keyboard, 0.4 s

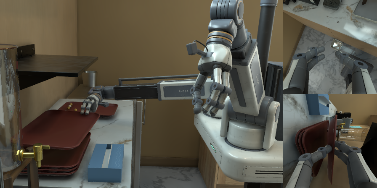R -244 404 1242, -13 19 -97, 5 -98 -20, 0, tips 0 -4 141, 12 10 146, -12 9 146. L 150 173 616, -23 89 -39, -40 28 87, 26, tips 0 23 146, 12 -21 146, -12 -20 147. Camera 537, 1 23 97, 100 -4 0

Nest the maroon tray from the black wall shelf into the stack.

R> a1 f26 i5 l1
